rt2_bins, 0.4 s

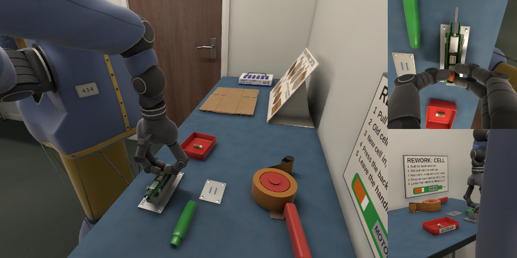R 522 -44 54, 1 1 -100, -92 -39 -1, 6, tips 0 -16 159, 15 13 160, -15 13 160. Camera 907 -317 444, -60 64 -48, 74 67 -5

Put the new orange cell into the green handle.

0 128 128 128 128 128 128 243 128 124 130 128 131 129 128 131 129
